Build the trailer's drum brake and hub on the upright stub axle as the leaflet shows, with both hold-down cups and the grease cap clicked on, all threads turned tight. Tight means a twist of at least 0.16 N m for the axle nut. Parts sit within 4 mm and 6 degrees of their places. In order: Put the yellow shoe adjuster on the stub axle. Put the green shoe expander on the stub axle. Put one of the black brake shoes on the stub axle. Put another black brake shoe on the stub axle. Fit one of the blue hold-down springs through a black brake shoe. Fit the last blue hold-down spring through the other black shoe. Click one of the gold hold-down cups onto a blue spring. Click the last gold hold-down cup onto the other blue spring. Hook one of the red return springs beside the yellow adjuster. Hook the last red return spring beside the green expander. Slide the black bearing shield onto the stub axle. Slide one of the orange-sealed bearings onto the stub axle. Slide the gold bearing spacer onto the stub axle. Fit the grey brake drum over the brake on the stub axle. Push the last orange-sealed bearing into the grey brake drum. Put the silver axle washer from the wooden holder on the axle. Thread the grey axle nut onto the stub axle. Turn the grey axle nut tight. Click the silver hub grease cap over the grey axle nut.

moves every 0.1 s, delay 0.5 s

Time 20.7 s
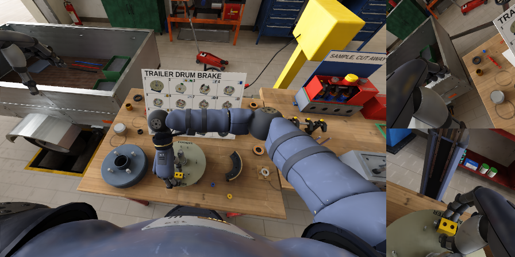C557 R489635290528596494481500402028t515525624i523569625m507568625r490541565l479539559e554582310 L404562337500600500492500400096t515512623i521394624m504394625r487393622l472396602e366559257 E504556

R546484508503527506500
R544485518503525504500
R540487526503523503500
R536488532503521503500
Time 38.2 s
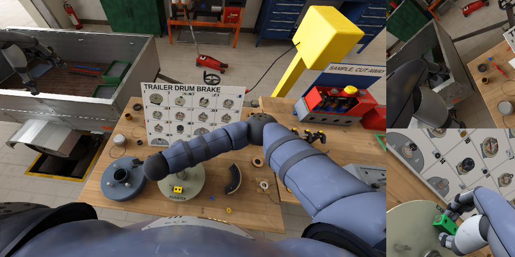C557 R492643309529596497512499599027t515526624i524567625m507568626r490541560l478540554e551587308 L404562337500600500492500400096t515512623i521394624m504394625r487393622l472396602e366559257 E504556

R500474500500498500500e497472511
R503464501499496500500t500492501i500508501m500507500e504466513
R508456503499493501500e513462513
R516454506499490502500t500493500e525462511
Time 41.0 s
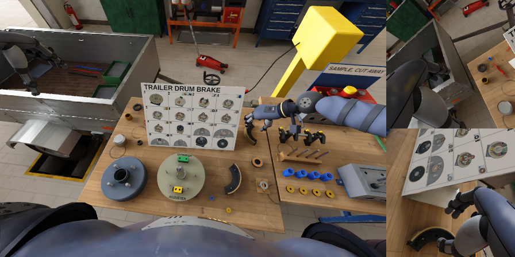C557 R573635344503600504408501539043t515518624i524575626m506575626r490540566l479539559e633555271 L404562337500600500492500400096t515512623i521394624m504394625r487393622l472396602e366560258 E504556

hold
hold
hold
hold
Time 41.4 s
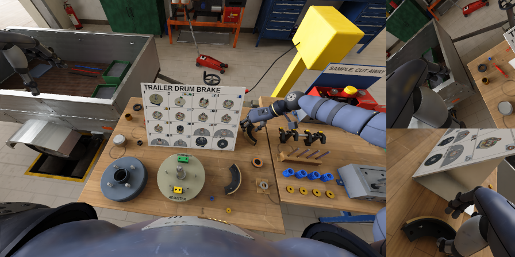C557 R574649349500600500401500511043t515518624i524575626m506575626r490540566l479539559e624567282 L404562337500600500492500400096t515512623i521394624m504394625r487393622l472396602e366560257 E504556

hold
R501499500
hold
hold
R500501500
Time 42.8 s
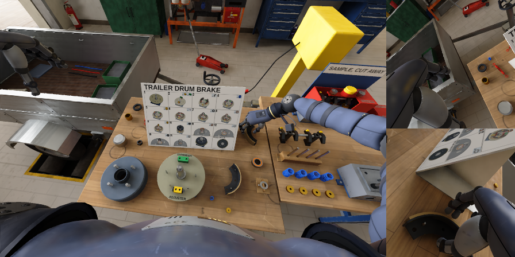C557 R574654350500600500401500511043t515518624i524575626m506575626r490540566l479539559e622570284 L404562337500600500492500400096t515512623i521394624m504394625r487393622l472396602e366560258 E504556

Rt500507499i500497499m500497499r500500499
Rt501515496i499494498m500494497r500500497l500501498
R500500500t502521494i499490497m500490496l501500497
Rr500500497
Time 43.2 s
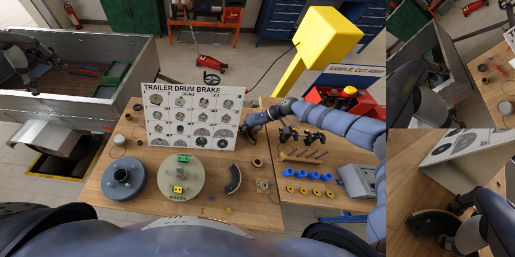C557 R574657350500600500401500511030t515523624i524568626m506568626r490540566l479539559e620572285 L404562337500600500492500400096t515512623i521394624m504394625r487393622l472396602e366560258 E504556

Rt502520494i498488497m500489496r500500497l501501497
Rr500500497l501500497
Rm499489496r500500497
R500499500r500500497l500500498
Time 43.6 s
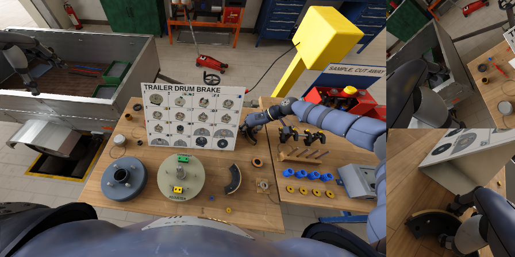C557 R574657350500600500401500511027t515525624i524567626m506568626r490540565l479539558e620572285 L404562337500600500492500400096t515512623i521394624m504394625r487393622l472396602e366560258 E504556

R500495500
R500489499
R500482494r500501498l500501498
R499476487500499500500e514482488
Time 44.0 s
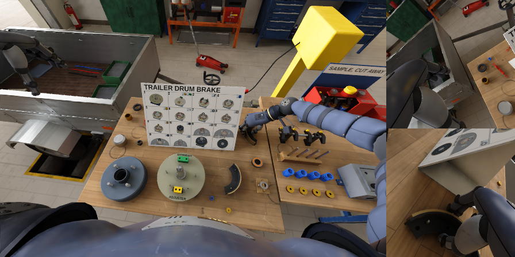C557 R574657350500600500401500511027t515525624i524566626m507567625r490540561l479539555e620572285 L404562337500600500492500400096t515512623i521394624m504394625r487393622l472396602e366560258 E504556

R497470475e519478482
R492466466r499501499l500501499e521478476
R485467462500499500500e519481474
R477469463e514484479
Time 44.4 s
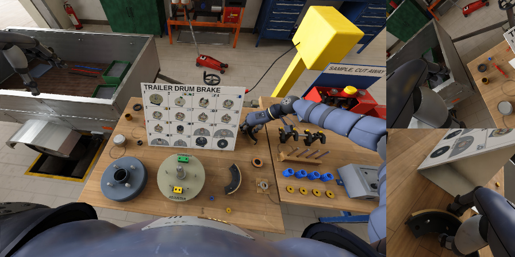C557 R574654349500600500401500511027t515525624i523566626m506567625r490540559l479540553e621571284 L404562337500600500492500400096t515512623i521394624m504394625r487393622l472396602e366560258 E504556

R469472467r500502499l500501500e508485488
R462474471
R458477476499501501500
R455480479
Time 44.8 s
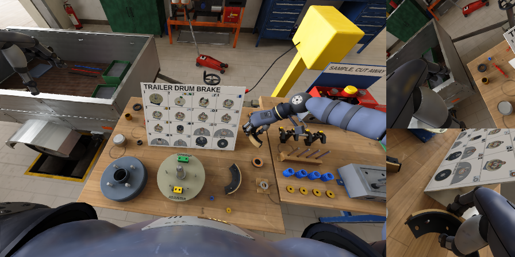C557 R571640338500600500400500510027t515525624i523566626m506567625r490541557l479541551e629562276 L404562337500600500492500400096t515512623i521394624m504394625r487393622l472396602e366559258 E504556

R453481481500501501500
R452481482500501500500e487489524
R452481483500501500500e482488529
R452482483500501500500e478489531
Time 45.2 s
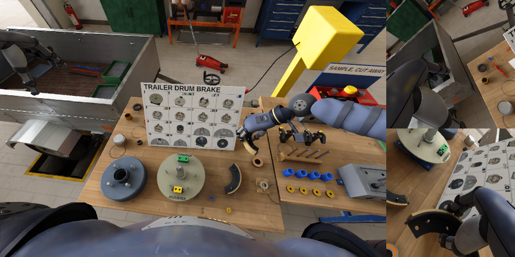C557 R557628324500600501400500509027t515525624i523566626m506567625r490543556l478542551e633556270 L404562337500600500492500400096t515512623i521394624m504394625r487393622l472396602e366559258 E504556

R451483484e474491533
R451483484500501501500e469490534
R452483484
R451484483499501500500
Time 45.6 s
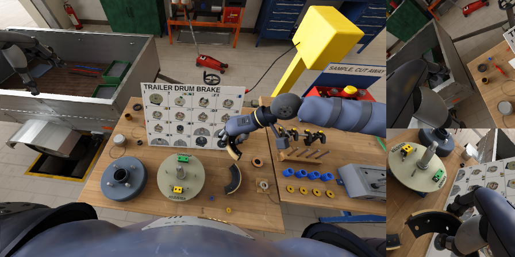C557 R536620316500600501401500511027t515525624i523566626m506567625r490543556l478542551e629552278 L404562337500600500492500400096t515512623i521394624m504394625r487393622l472396602e366559258 E504556

R450488483
R450493483
R451502483
R453513484e450513523
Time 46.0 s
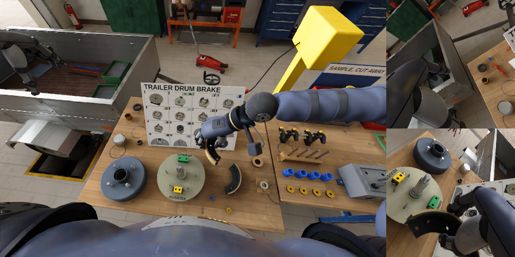C557 R515613309500600501401500511027t515525624i523566626m506567625r490543556l478542551e617548292 L404562337500600500492500400096t515512623i521394624m504394625r487393622l472396602e366559258 E504556

R461527486500501501500e456521516
R471539490e466532509
R482545494
R490545497
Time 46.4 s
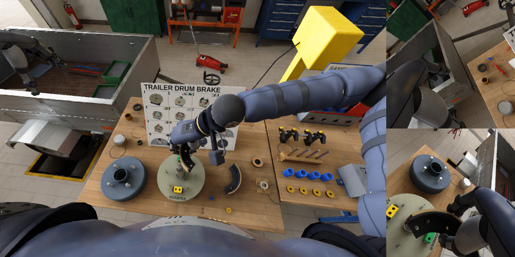C557 R493609302500600500401500512027t515525624i523566626m506567625r490543556l478542551e598546307 L404562337500600500492500400096t515512623i521394624m504394625r487393622l472396602e366559258 E504556

R497537498500500500500
R500525499
R500512500
hold
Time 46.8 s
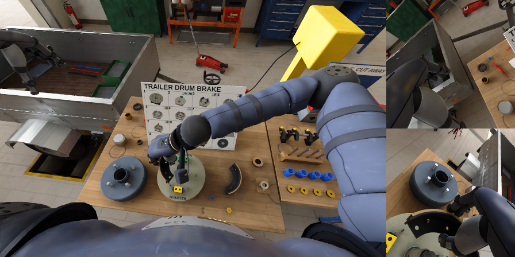C557 R477622297500600500401500513027t515525624i523566626m506567625r490543556l478542551e579555315 L404561337500600500492500400096t515512623i521394624m504394625r487393622l472396602e366558257 E504556

hold
R501499500
hold
hold
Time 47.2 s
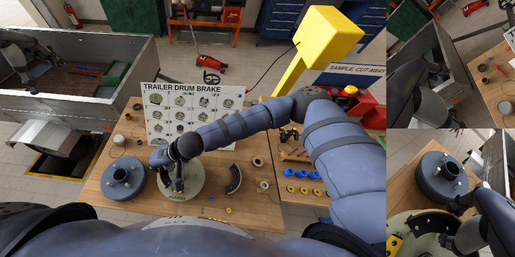C557 R475636296500600500401500513027t515525624i523566626m506567625r490543556l478542551e574568314 L404561337500600500492500400096t515512623i521394624m504394625r487393622l472396602e366558257 E504556

R501500500499500500500
R501503500
R501506501
R500507500
R500507500
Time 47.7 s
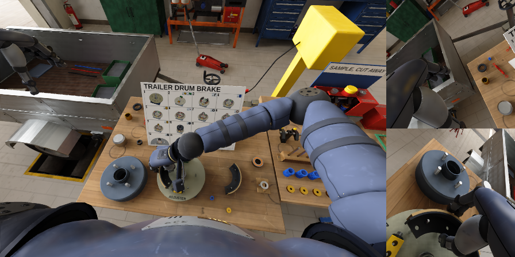C557 R475636296500600500401500513027t515525624i523566626m506567625r490543556l478542551e575568313 L404561337500600500492500400096t515512623i521394624m504394625r487393622l472396602e366558257 E504556

R500507499
R500507499
R500508500
R500508500
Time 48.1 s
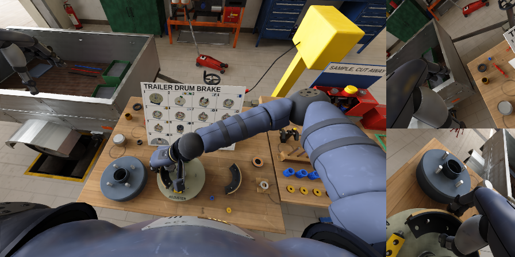C557 R475638296500600499401500513027t515525624i523566626m506567625r490543556l478542551e575569313 L404561337500600500492500400096t515512623i521394624m504394625r487393622l472396602e366558258 E504556

R501505500
Rt501520495m500490497
hold
hold
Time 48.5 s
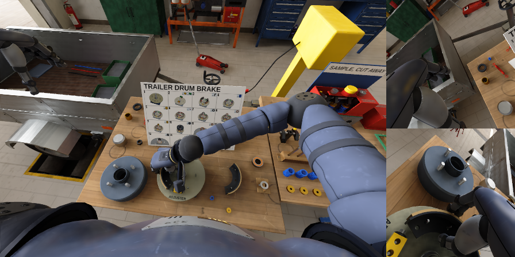C557 R475641296500600499401500513027t515525624i523566626m506567625r490543556l478542551e575572313 L404561337500600500492500400096t515512623i521394624m504394625r487393622l472396602e366558258 E504556

Rt500510497i500494498m500495498
Rt500500499i500500501m500500499
R500499500t500499500i500502500m500502500
Rt500497500i499503500m500503500
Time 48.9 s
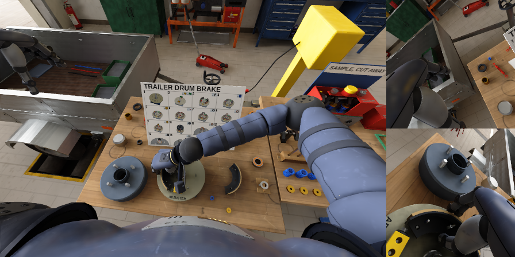C557 R475643296500600499401500513027t515525624i524567626m506567626r490543556l478542551e575573312 L404561337500600500492500400096t515512623i521394624m504394625r487393622l472396602e366558258 E504556

Rt500497500i500504499m500504500
Rt500497500
Rt500497500i500502500
Rt500497500
Rt500497500
hold
R501497500t500497500
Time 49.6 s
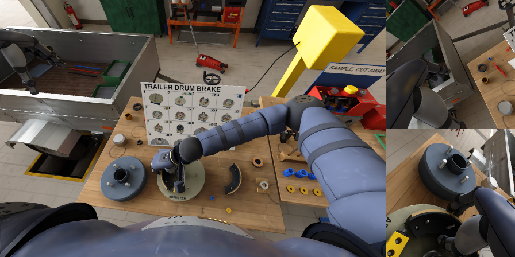C557 R475643296500600499401500513032t515522624i523570626m506570626r490543556l478542551e575573312 L404561337500600500492500400096t515512623i521394624m504394625r487393622l472396602e366558258 E504556

R501492499
R501485499e502487503
R502477500500498501500
R501476497500491501500t500499500i500502500r500499501l500499501
R499483492499481500500t500502500i500501500r500499502l500500503
R497490486499473500500t500499500i500504500m500504500r500498506l500499504
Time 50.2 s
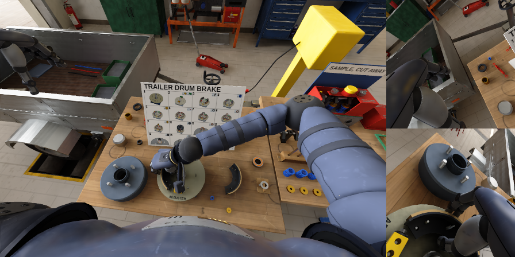C557 R475643296500600499401500513037t515520624i523572626m506572626r490543556l478542551e575573312 L404561337500600500492500400096t515512623i521394624m504394625r487393622l472396602e366558257 E504556

R497495481500470500500t500499500r500499504l501498506
R500498478500469500500r500497504
R503499477500469500500r500498503l500499502
R506500477500469500500r500499503l500500502
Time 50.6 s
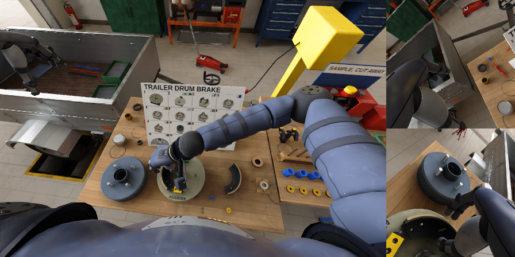C557 R475635296499600499400499507039t515518624i523572626m506572626r490543556l478542551e575565314 L404562337500600500492500400096t515512623i521394624m504394625r487393622l472396602e366559258 E504556

R510502479500469500500r500500502
R514503482500469500500r500500502
R519503487500469500500r500501502
R525503491500469500500l501499501
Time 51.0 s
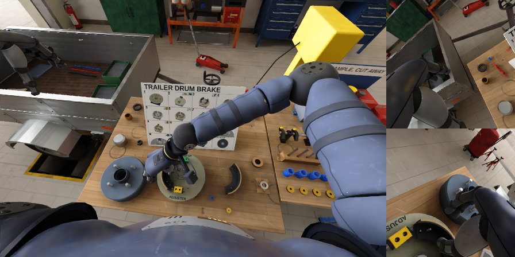C557 R475632288500600499407500464043t515518624i523576626m506576626r490541561l478540557e568553317 L404562337500600500492500400096t515512623i521394624m504394625r487393622l472396602e366559258 E504556

R531504495500469501500e505508498
R536504499500469501500e510502499
R540505503500469500500e511500499
R544505506500469500500e513499498
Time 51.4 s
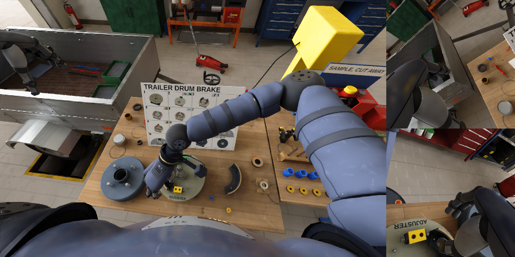C557 R479633279501600500433500426043t515518624i523576626m506576626r490539564l478540559e565559316 L404562337500600500492500400096t515512623i521394624m504394625r487393622l472396602e366559258 E504556

R546505509500469500500e515496498
R548505511501469499500e515491499
R550505512501469499500e517491498
R550506513500469499500e519491497
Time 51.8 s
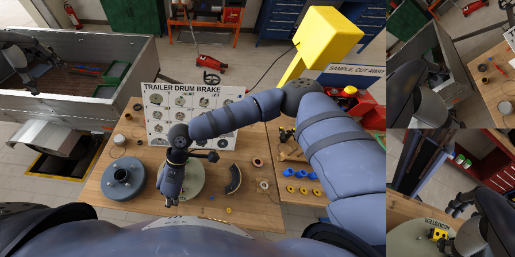C557 R492634276500600500474500404043t515518624i523576626m506576626r490540566l479539560e568563316 L404562337500600500492500400096t515512623i521394624m504394625r487393622l472396602e366559258 E504556

R550507514500469500500e518490496
R548509514501469500500e516490496
R545510514501469499500e514490497
R539513513501470499500e509492498
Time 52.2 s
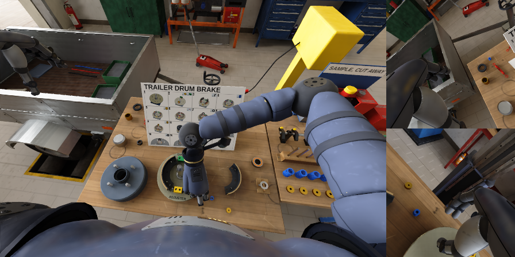C557 R511636280499600500520500402043t515518624i523576626m506576626r490540566l479539560e575561315 L404562337500600500492500400096t515512623i521394624m504394625r487393622l472396602e366559258 E504556

R532517510501471499500
R522517507501475500500
R512515504501482500500
R504510502501490500500
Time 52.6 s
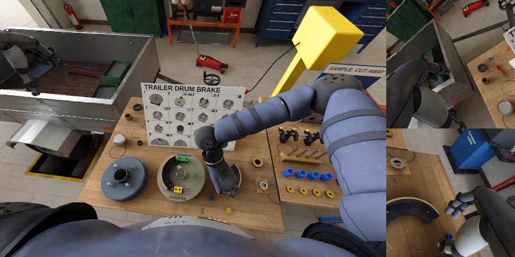C557 R533640285499600499563500422043t515518624i523576626m506576626r490540566l479539560e584558313 L404562337500600500492500400096t515512623i521394624m504394625r487393622l472396602e366560258 E504556

R501505501
R500501500500499500500
hold
hold
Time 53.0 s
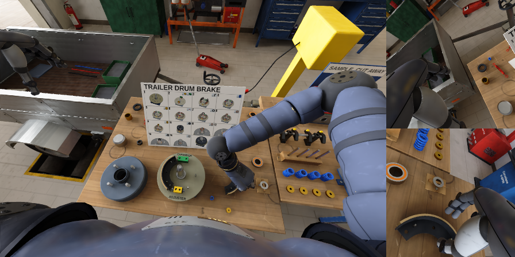C557 R547646289500600499589500455043t515518624i523576626m506576626r490540566l479539560e586556312 L404562337500600500492500400096t515512623i521394624m504394625r487393622l472396602e366559258 E504556

R500505501
R500511501
R500513500
R500513500t500504500i500494499m500495499
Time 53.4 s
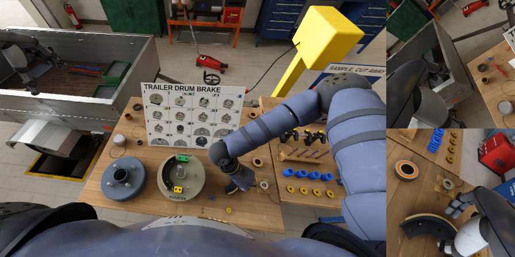C557 R548649290500600500593500464043t515518624i523576626m506576626r490540566l479539560e585557312 L404562337500600500492500400096t515512623i521394624m504394625r487393622l472396602e366559258 E504556

R500511500501499500500t500505500
R500508499i500494500m500495500
R500505500500500500500t500504500i500496500m500496500
Rt500504500i500496500m500496500
